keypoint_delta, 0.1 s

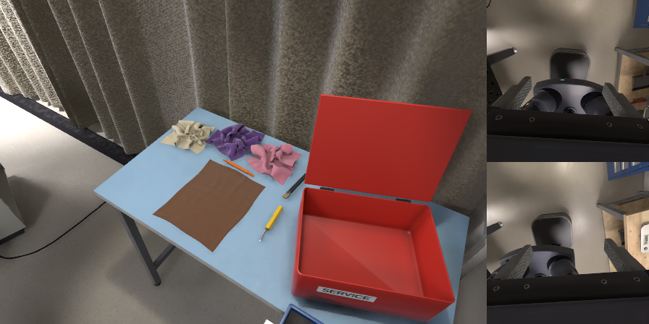R -674 426 -103, 0 100 0, 73 0 -69, 110. L -878 418 67, 0 100 0, 73 0 -69, 110. Base. Camera 868, 0 72 70, 100 0 0

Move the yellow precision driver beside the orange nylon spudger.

R499499499 L499500500499499499499499499 B552485529
